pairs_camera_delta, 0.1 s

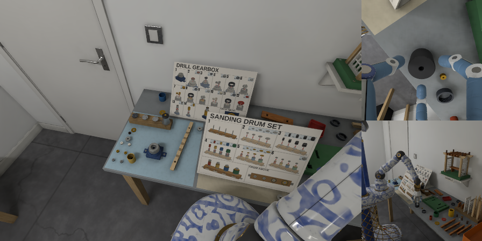R 579 303 687, 0 63 78, 95 -25 20, 62, tips 0 -39 147, 34 19 147, -34 19 147. Base. Camera 780, 0 -63 -78

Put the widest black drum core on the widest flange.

position x=+0 y=+10 z=+13 rotation rx=+0.2 ry=+0.2 rz=-0.2 thumb thumb_x=+0 thumb_y=+1 thumb_z=+0 index index_x=+0 index_y=+0 index_z=+0 middle middle_x=+0 middle_y=+0 middle_z=+0
